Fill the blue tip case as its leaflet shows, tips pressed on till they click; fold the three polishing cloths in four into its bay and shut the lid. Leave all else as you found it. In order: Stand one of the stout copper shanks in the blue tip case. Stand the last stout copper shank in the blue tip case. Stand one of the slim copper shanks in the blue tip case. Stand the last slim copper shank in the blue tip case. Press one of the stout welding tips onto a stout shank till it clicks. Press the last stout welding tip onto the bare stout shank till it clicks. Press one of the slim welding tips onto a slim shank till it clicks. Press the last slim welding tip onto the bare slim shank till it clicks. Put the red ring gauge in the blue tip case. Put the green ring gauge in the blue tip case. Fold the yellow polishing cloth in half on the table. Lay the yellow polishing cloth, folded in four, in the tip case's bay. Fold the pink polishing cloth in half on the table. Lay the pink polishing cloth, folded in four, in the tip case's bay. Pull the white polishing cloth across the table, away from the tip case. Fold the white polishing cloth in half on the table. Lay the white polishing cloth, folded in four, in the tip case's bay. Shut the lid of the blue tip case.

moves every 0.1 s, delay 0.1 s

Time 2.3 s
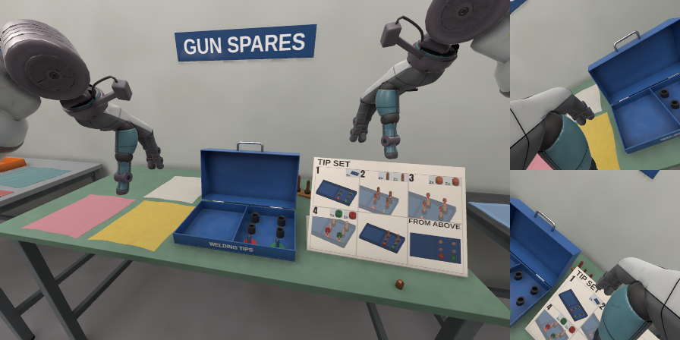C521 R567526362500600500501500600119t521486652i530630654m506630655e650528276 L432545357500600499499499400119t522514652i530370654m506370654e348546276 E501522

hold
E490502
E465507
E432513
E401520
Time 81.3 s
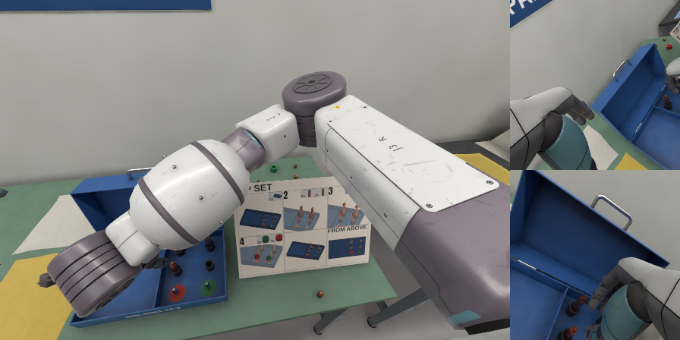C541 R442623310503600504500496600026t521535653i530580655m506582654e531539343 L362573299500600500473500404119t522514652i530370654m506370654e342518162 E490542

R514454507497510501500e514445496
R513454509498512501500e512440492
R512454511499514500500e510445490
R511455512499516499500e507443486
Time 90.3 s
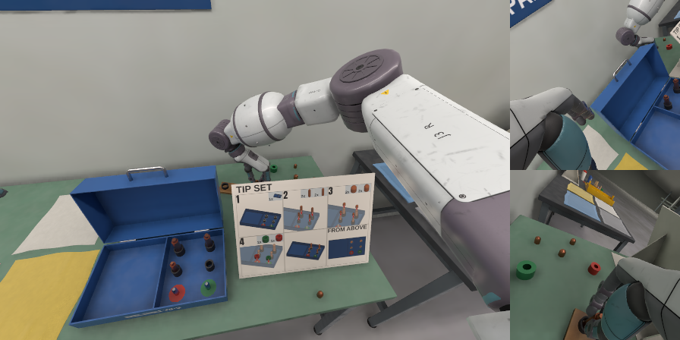C541 R502644394500600501596500473006t522542653i530567655m506570655e554534346 L362573299500600500473500404119t522514652i530370654m506370654e342518162 E490542

Rt501508498i500495499m500496499
hold
Ri500495498m500495498
R500500500t501509498i499494498
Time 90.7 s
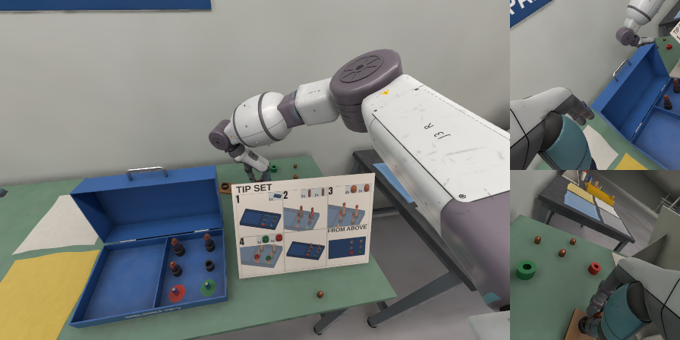C541 R502644394500600501596500473005t522544653i530567655m506571655e554535346 L362573299500600500473500404119t522514652i530370654m506370654e342518162 E490542

hold
R500497500
R500495500
R500493500
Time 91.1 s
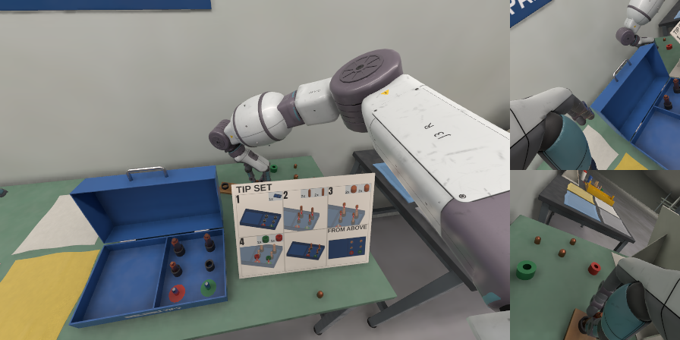C541 R502643394500600501596500473004t522544653i530567655m505570655e555534346 L362573299500600500473500404119t522514652i530370654m506370654e342518162 E490542

R500494500
R500494500
R500494500t500510497m501495498
R500493500t500512496i500493497m501494497
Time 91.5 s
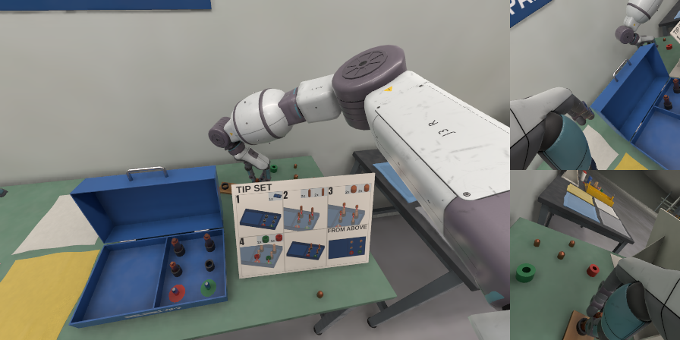C541 R502641394500600501596500473004t522544653i529567655m505570655e555533346 L362573299500600500473500404119t522514652i530370654m506370654e342518162 E490542

R500493500t500513496
R500494500i500493497e500494499
R500495500m500493497e499494499
R500496500
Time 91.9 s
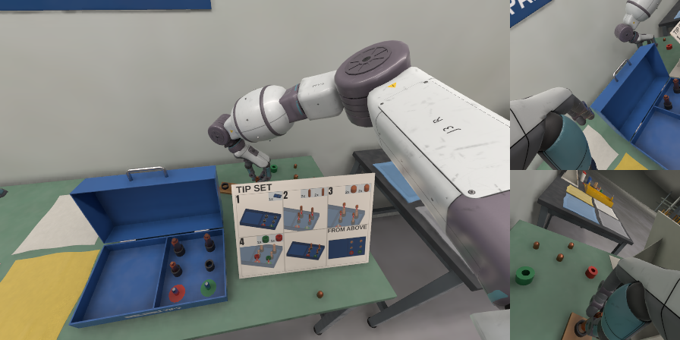C541 R502639394500600501596500473003t522545653i530565654m506571655e555530345 L362573299500600500473500404119t522514652i530370654m506370654e342518162 E490542

hold
R500500500
hold
R500499500
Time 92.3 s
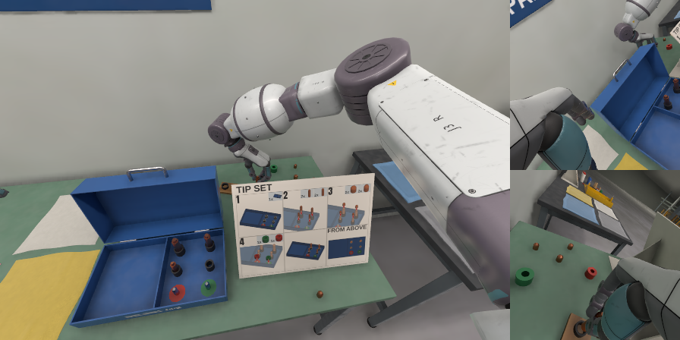C541 R502638394500600501596500473002t522545653i530564653m505571655e555530345 L362574299500600500473500404119t522514652i530370654m506370654e342518162 E490542

R500495500
R500488500
R500478500i499496499m501491497
R500468500
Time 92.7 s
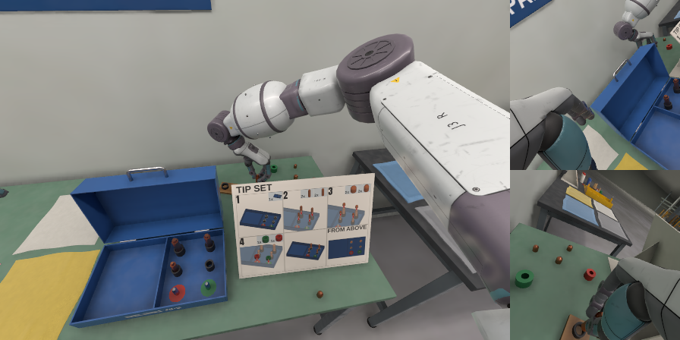C541 R502635394500600501596500473002t522545653i530564653m505571655e556529345 L362574299500600500473500404119t522514652i530370654m506370654e342518162 E490542

R500459500
R500456499
R500455500499501501500e506473495
R500455501499500500500
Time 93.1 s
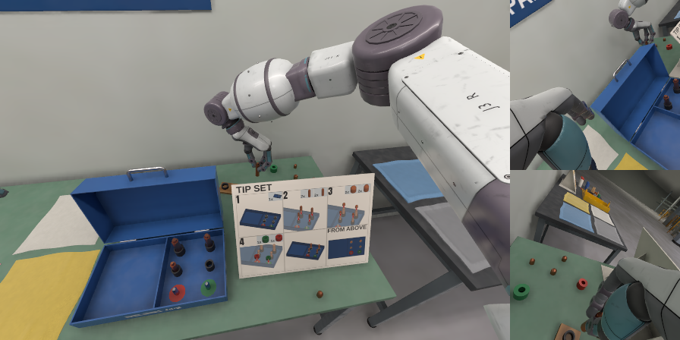C541 R502618394500600501596500473002t522545653i529564654m505571655e559520344 L362574299500600500473500404119t522514652i530370654m506370654e342518162 E490542

R500454501499498500500
R500454500499496500500
R500454500499495500500
R500454500500493500500
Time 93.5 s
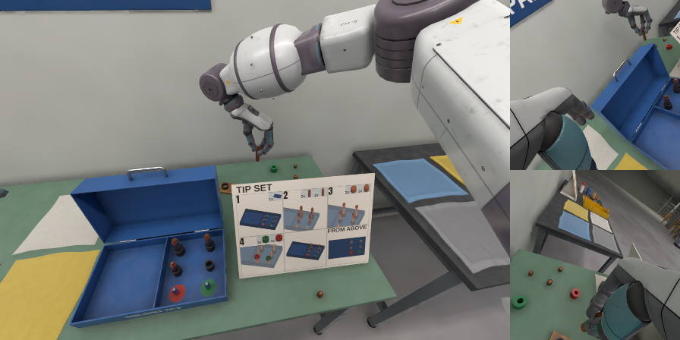C541 R502598394500600500597500477002t522545653i529564654m505571655e562509341 L362574299500600500473500404119t522514652i530370654m506370654e342518162 E490542

R500454500500492500500e505472490
R500455499500491500500t499512496m502491495
R498459496500490500500
R495464491500489500500e500469487
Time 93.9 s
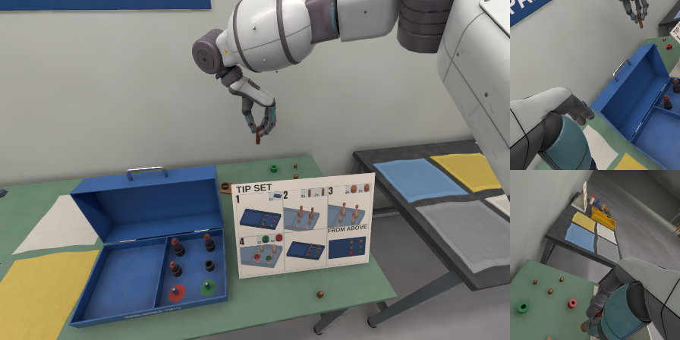C541 R502579394499600500599501489002t522545653i529564654m505571655e565497337 L362573299500600500473500404119t522514652i530370654m506370654e342518162 E490542

R490475482500487500500e496466485
R485484472500485499500e499472486
R481492466499483499500e502482490
R480494465500482500500e504486492
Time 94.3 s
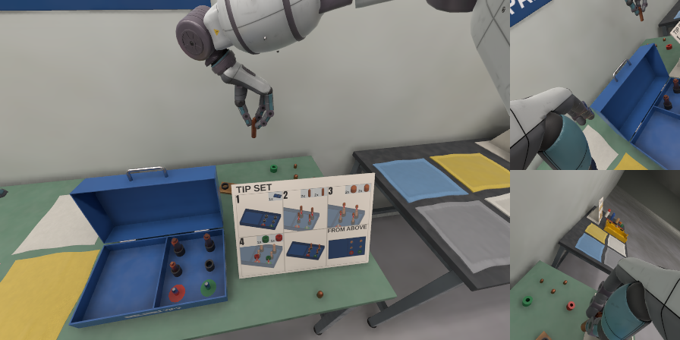C541 R497570385500600500600500509002t521545653i529564654m506571655e565485332 L362573299500600500473500404119t522514652i530370654m506370654e342518162 E490542

R481494465500482501500e503486492
R481495464499483500500e502487492
R480495463499483500500e500488493
R480495464499482500500e500489493
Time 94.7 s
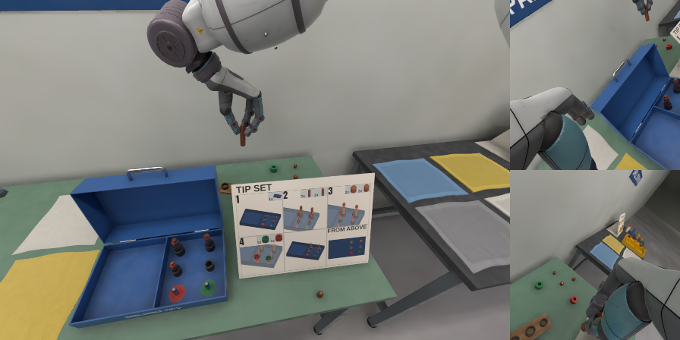C541 R489568370500600500594500535002t521545653i529564654m506571655e566479328 L362573299500600500473500404119t522514652i530370654m506370654e342518162 E490542

R481496465500482501500e500489493
R482499467500483501500
R484500469499483500500i500497499
R485504471499482500500
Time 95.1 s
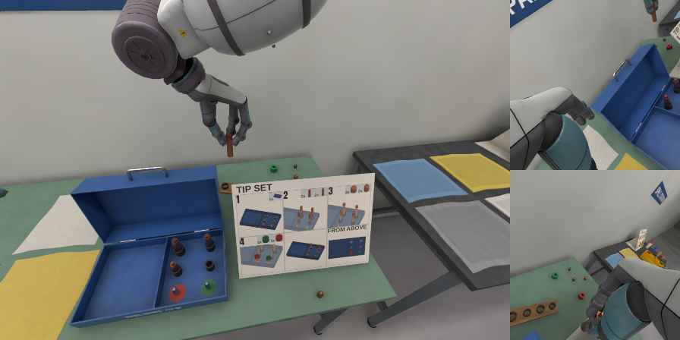C541 R481566355500600501581500558002t521545653i530564654m506571655e565475325 L362573299500600500473500404119t522514652i530370654m506370654e342518162 E490542

R485506472499482500500
R484505472499482501500
R484506471500483501500e499506504
R484505471500482501500
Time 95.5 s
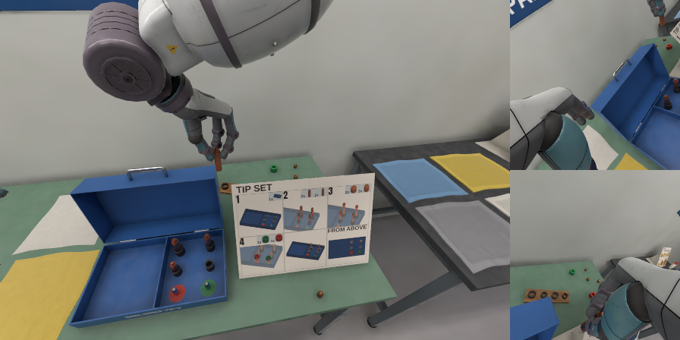C541 R474569341500600500561500579002t521545653i530564654m506571655e564474325 L362573299500600500473500404119t522514652i530370654m506370654e342518162 E490542

R485506472499482500500
R485505472500482500500
R484506471500483500500
R485507472499483501500
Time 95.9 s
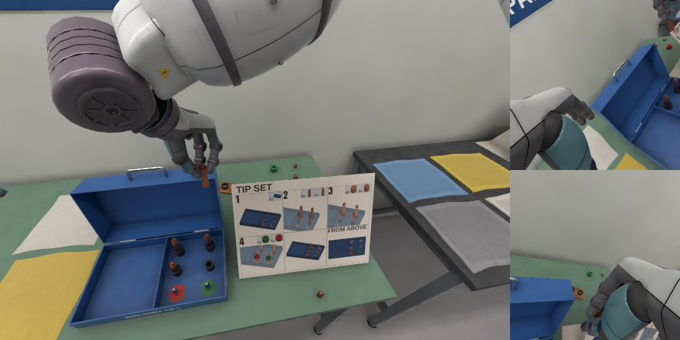C541 R468571330500600500541499591002t521545653i530564654m506571655e562475326 L362573299500600500473500404119t522514652i530370654m506370654e342518162 E490542

R488513475499483501500
R491520479499484500500e494506505
R495531485500486500500i500498499e492511508
R498539489500487501500e494519512
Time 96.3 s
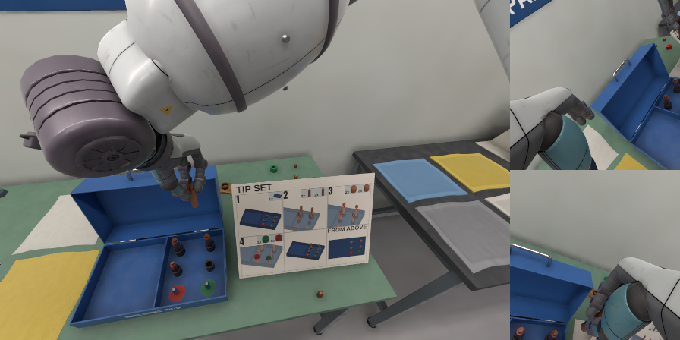C541 R463578321501600500518500598002t521545653i530564654m506571655e558477327 L362573299500600500473500404119t522514652i530370654m506370654e342518162 E490542

R500544491499487501500e496525514
R500544492499487501500e496526514
R501545491500487501500m501489494e494528514
R501545491500487501500e492526512
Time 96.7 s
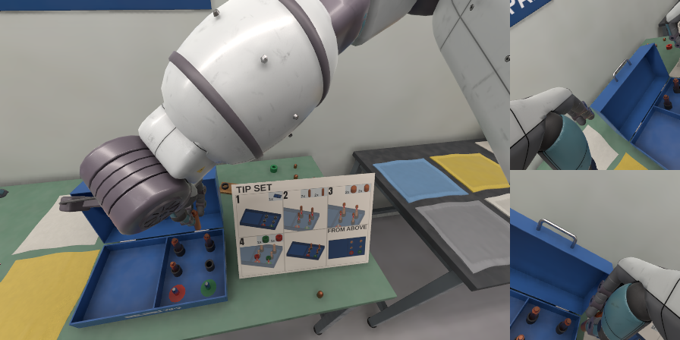C541 R463597316500600499498501600002t522545653i530564654m506571655e555486332 L362574299500600500473500404119t522514652i530370654m506370654e342518162 E490542

R501545491500487500500e496537516
R500545492500488500500e498541517
R500545495500491501500e502553518 Le500500500
R500544498500494501500e503555516
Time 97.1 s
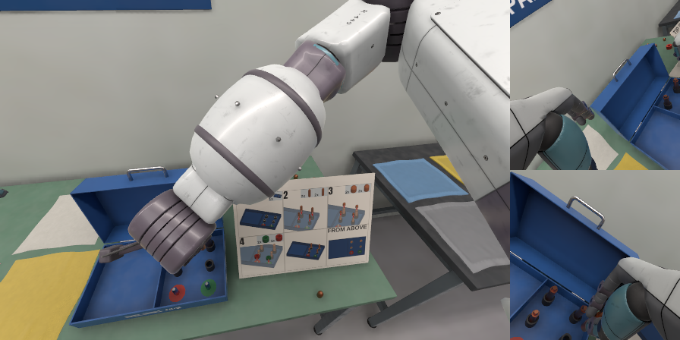C541 R463616313500600500480501598002t522545653i530564654m506571655e552500339 L362573299500600500473500404119t522514652i530370654m506370654e342518162 E490542

R501541500e501547512
R500534502500499500500
R499523502e498524504
R499515500e503521504
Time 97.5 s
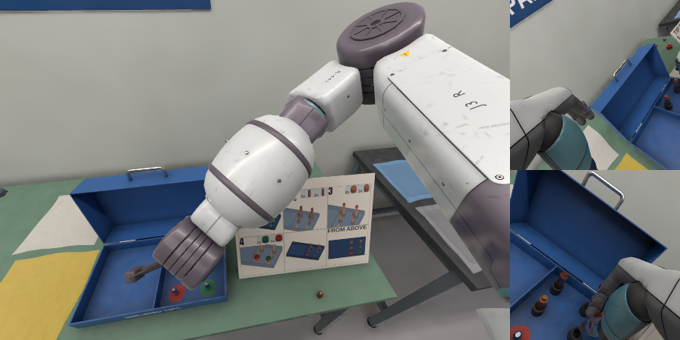C541 R463631313500600499476501597002t522545653i530564654m506571655e552519344 L362573299500600500473500404119t522514652i530370654m506370654e342518161 E490542

R500506500e504513502
hold
hold
hold
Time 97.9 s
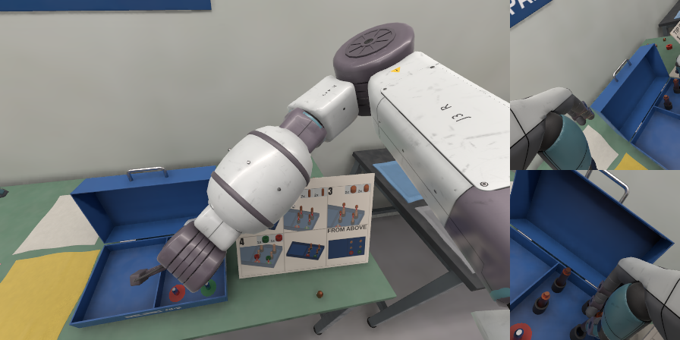C541 R463634313500600499476501597002t522545653i530564654m506571655e552525345 L362574299500600500473500404119t522514652i530370654m506370654e342518162 E490542

R500500500
R500502500501500500500
R500503499
R500504498502500499500e495509501
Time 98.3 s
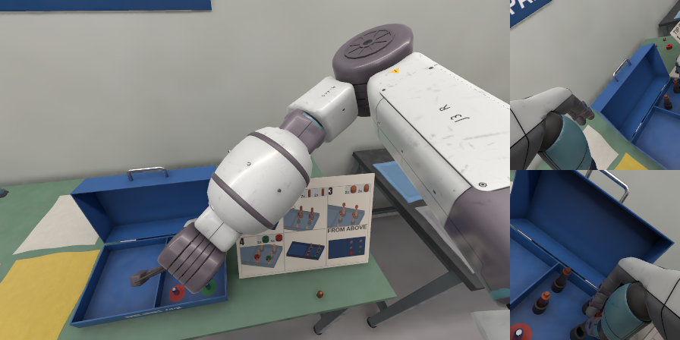C541 R463635313500600500476500597002t522545653i530564654m506571655e552526345 L362574299500600500473500404119t522514652i530370654m506370654e342518162 E490542

R500504499e498513501
R499505499501500499500e502517502
R499504499501500499500e501516501
R500505498502500499500e497512501
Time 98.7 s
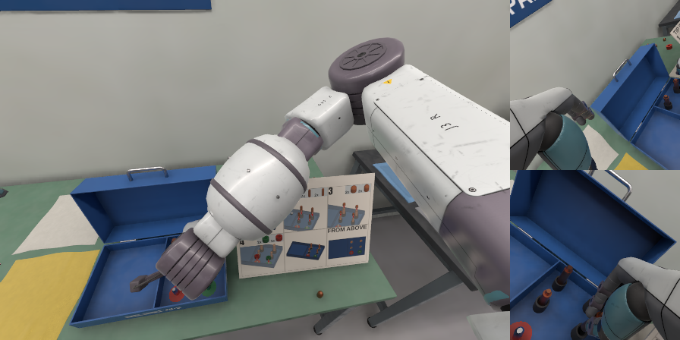C541 R462637313501600502476499597002t522545653i530564654m506571655e552530345 L362573299500600500473500404119t522514652i530370654m506370654e342518162 E490542

R500504499502500499500
R500505499501500499500
R500504500
R500504500
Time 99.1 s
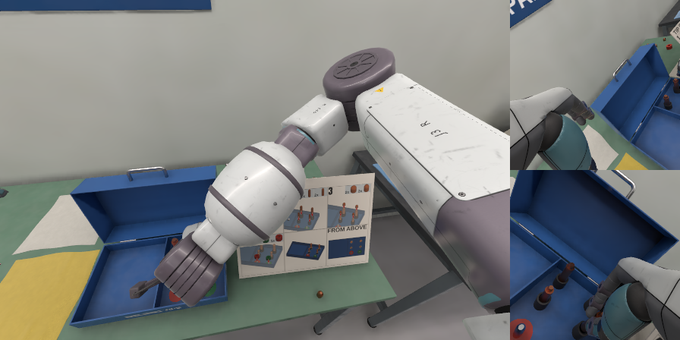C541 R463639312503600504476497597002t522545653i530564654m506571655e550534346 L362574299500600500473500404119t522514652i530370654m506370654e342518162 E490542

R500504500
R500504500e503508501
R500504500e504514500
R500504500e508517501
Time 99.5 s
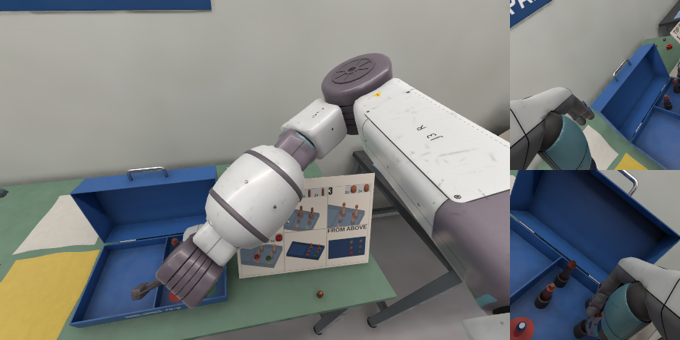C541 R462640312503600504476497597002t522545653i530564654m506571655e550536346 L362574299500600500473500404119t522514652i530370654m506370654e342518162 E490542

R500505500e507517500
R500505500e504511500
R500504500e501506500
R500504500
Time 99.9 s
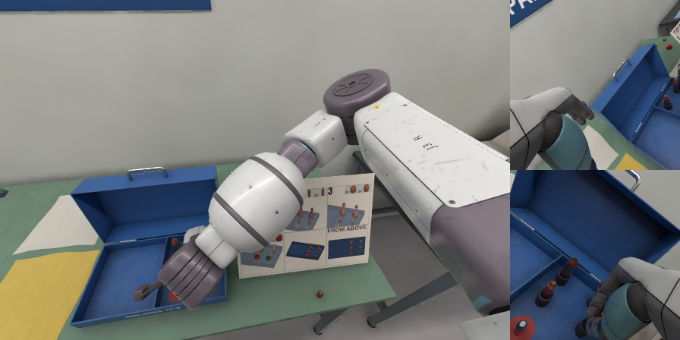C541 R462643312503600504476497597002t522545653i530564654m506571655e552543346 L362574299500600500473500404119t522514652i530370654m506370654e342518162 E490542

R500504500
R500504500
R500504500
R500504500
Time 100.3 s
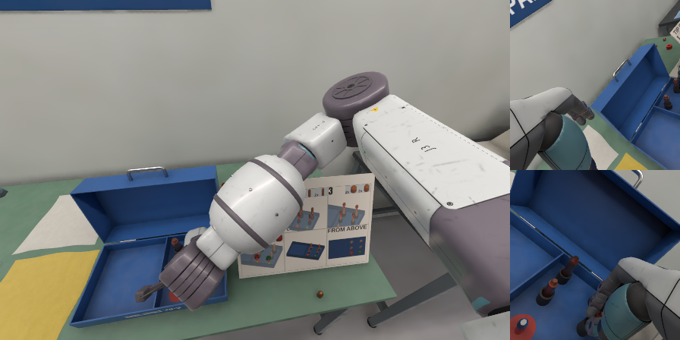C541 R463644312503600504476497597002t522545653i530564654m506571655e553543346 L362573299500600500473500404119t522514652i530370654m506370654e342518162 E490542

R500504500
R500505500
R500505500
R500504500
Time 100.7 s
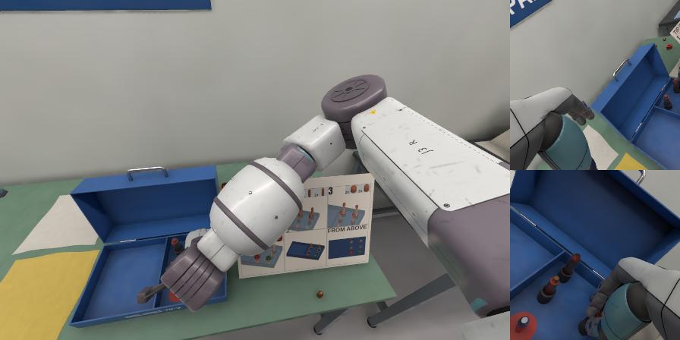C541 R463646312503600504476497597002t521545653i530564654m506571655e552545346 L362573299500600500473500404119t522514652i530370654m506370654e342518162 E490542

R500500500
hold
hold
hold
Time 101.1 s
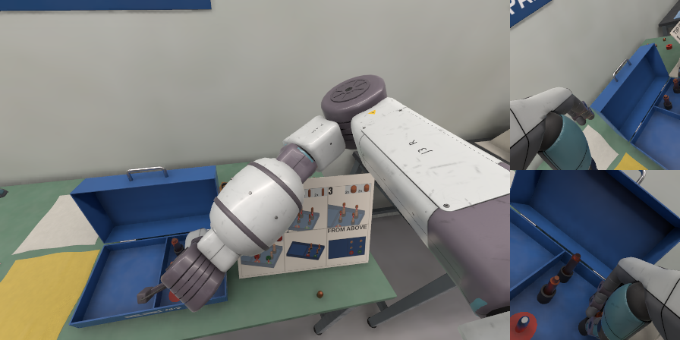C541 R463646312503600504476497597002t522545653i530564654m506571654e552545346 L362573299500600500473500404119t522514652i530370654m506370654e342518162 E490542

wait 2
Rt500507498i500499500m500494498
Rt500501500i500499500m500499500
Rt500499500i500501500m500501500
hold
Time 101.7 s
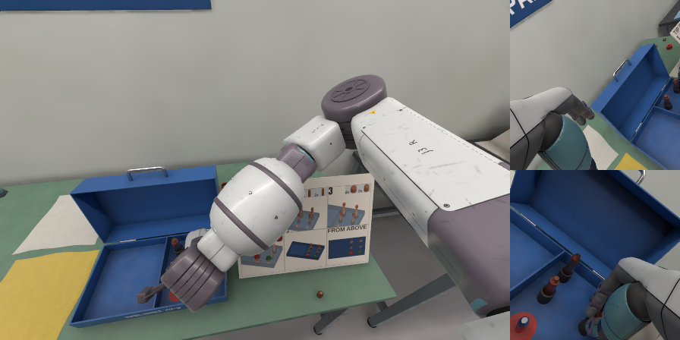C541 R463646312503600504476497597003t522545653i530564654m506572655e552545346 L362573299500600500473500404119t522514652i530370654m506370654e342518162 E490542

Rt500499500i500502500m500500499
Rt500499500i500502500m500500499
Rt500496500i500505500m500504499
Rt500492499i500514500m501507499
Rt500493500i500512501
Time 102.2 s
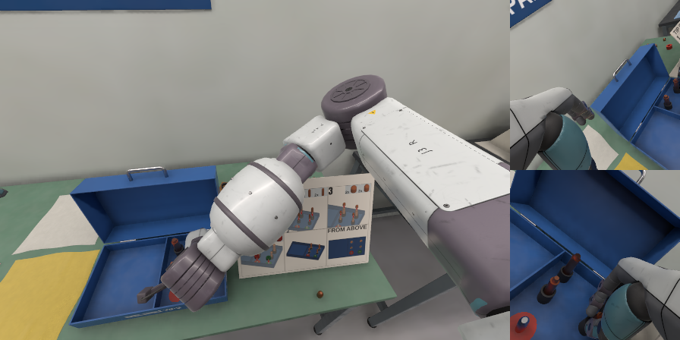C541 R463646312503600504476497597010t522541653i530568654m506576654e552545346 L362573299500600500473500404119t522514652i530370654m506370654e342518162 E490542

Rt500497500m500502500
hold
Rm499499501
hold
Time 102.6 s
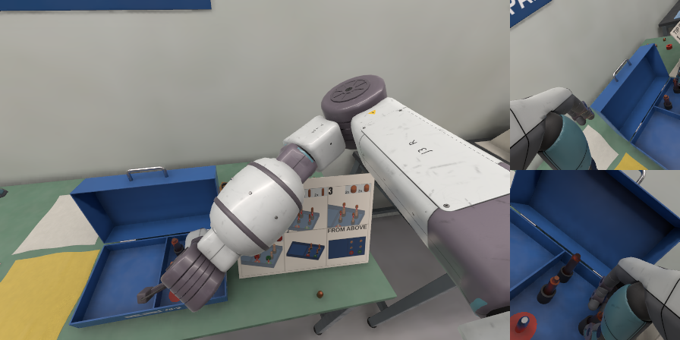C541 R463646312503600504476497597022t522536653i530579655m506579654e552545346 L362573299500600500473500404119t522514652i530370654m506370654e342518162 E490542

hold
R500490499
R500481499
R500476499
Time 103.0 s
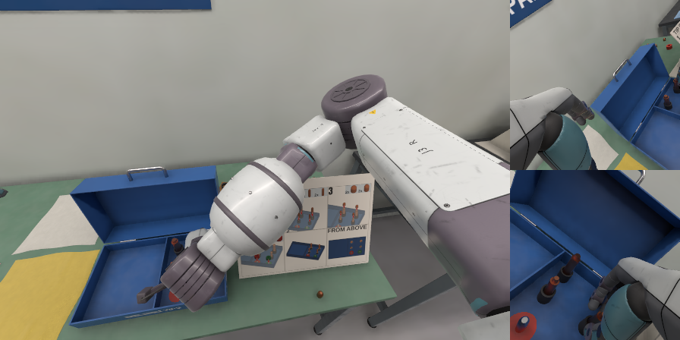C541 R463644312503600504476497597022t522537653i530579655m505579655e552544346 L362573299500600500473500404119t522514652i530370654m506370654e342518162 E490542

R500478498
R500486499
hold
hold
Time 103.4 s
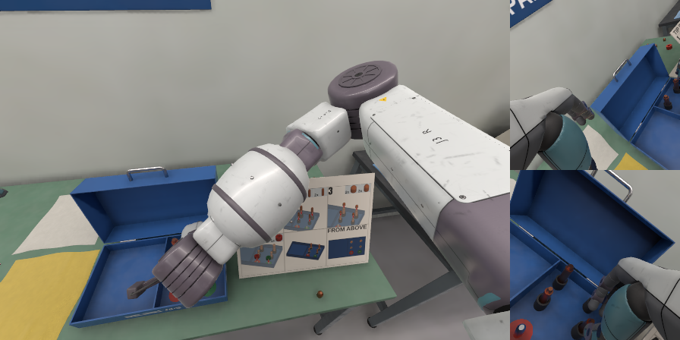C541 R463636312503600504476497597022t522537653i530579655m505579655e554538346 L362573299500600500473500404119t522514652i530370654m506370654e342518162 E490542

R500500501
R500499501t500498501i499503500m500503500
R501494501500501500500t500494501i499506500m500506500
R501488501500502500500t500494500
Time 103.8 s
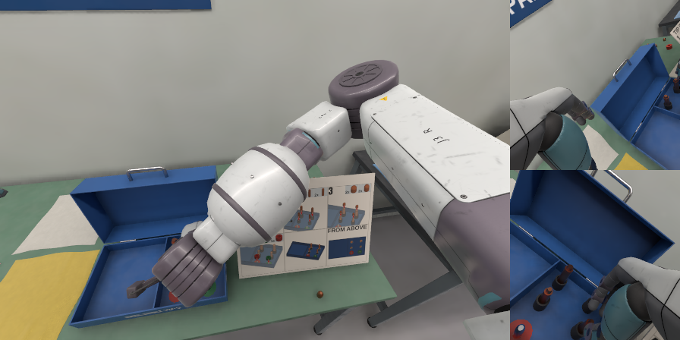C541 R463636312503600504476497597023t522536653i530579655m505579655e554538346 L362573299500600500473500404119t522514652i530370654m506370654e342518162 E490542

R502478501499504500500i500504500
R503468502499505501500
R504459503498506501500
R505454504498507501500
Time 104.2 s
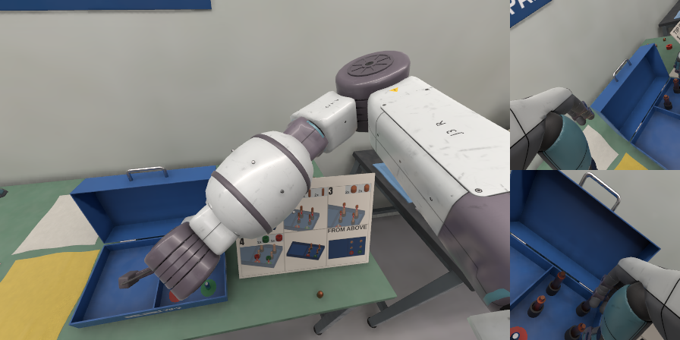C541 R464627312502600503481497598034t521531653i530585655m505585655e556533346 L362573299500600500473500404119t522514652i530370654m506370654e342518162 E490542

R507452505498509501500
R508453507499509501500
R512456512499511500500
R516459517499512500500e521472492
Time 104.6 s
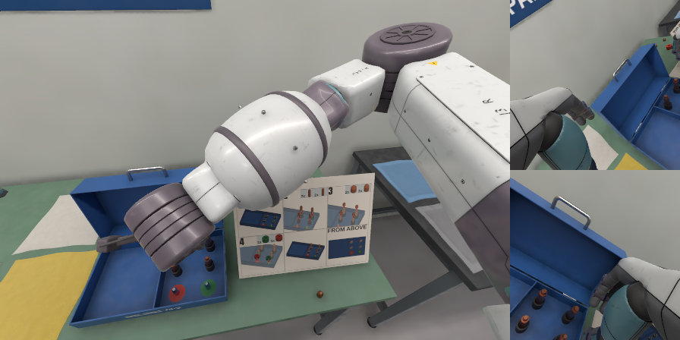C541 R466607315500600501493499600034t521531653i530585655m505585655e563522344 L362573299500600500473500404119t522514652i530370654m506370654e342518162 E490542

R520460520500513500500e524468490
R521460521500513499500e522456486
R521460522500513499500e521458484 Le500500501
R520462522500513499500e523467485
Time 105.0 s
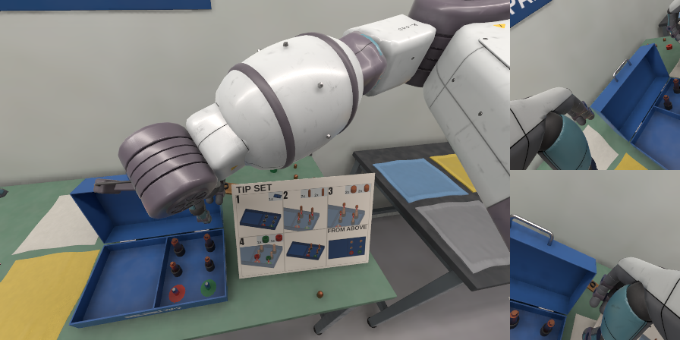C541 R475588323500600500513500599034t521531653i530585655m505585655e576504338 L362573299500600500473500404119t522514652i530370654m506370654e342518162 E490542

R522469525500514499500e522464482
R525476530500514499500e521470482
R528485534500515500500e524487487
R530494537500515500500
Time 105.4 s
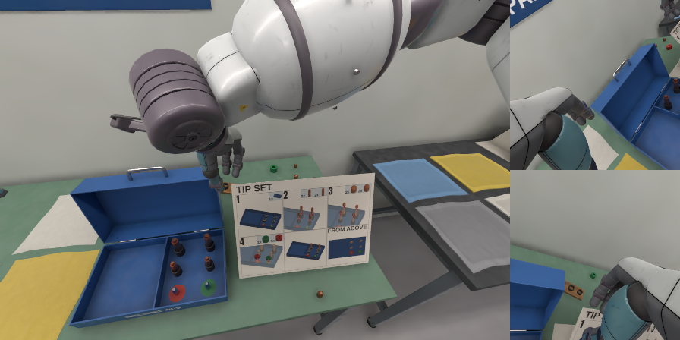C541 R483576333500600500531500595034t521531653i530585655m505585655e583494333 L362573299500600501473501404119t522514652i530370654m506370654e342518162 E490542

R531496539501515499500
R531497539501515499500e521501493
R530496538501515499500e516489489
R530495538501515499500e514488489
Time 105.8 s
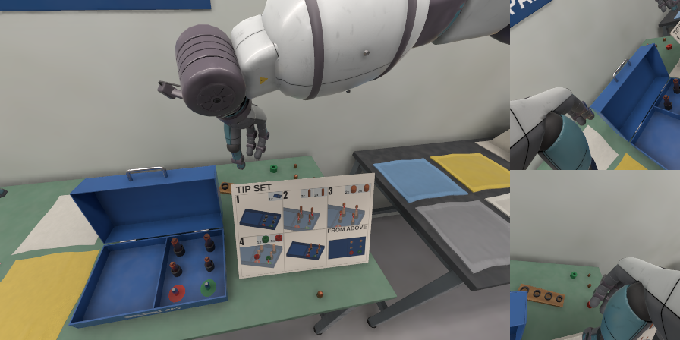C541 R498573351500600500554500584034t521531653i530585655m505585655e596493328 L362573299500600500473500404119t522514652i530370654m506370654e342517161 E490542

R530495538501515500500e513495492
R531497538500515500500e513502495
R531496539501515500500
R531498539501515499500
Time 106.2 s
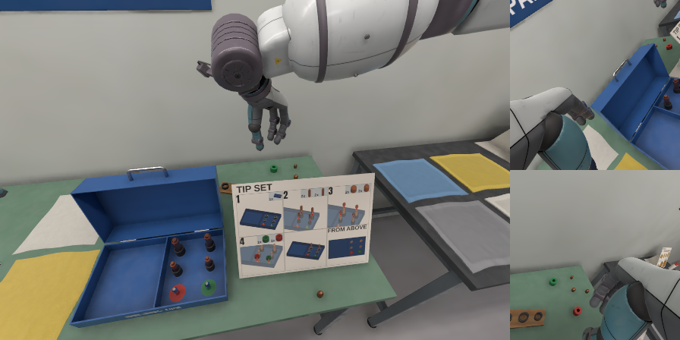C541 R509572366500600499569501572034t521531653i530585655m505585655e601493326 L362573299500600501473501404119t522514652i530370654m506370654e342518162 E490542

R529499538501515499500
R528502538501515499500
R528508538501515499500
R527513538501514500500e498509505
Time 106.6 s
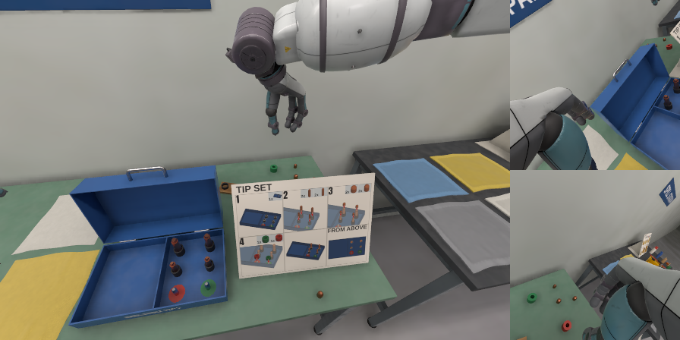C541 R522571382500600500583500555034t521531653i530585655m505585655e604496326 L362573299500600500473500404119t522514652i530370654m506370654e342517162 E490542

R526515539501514500500
R526516539501514499500
R526517538501514499500
R525516538501514500500
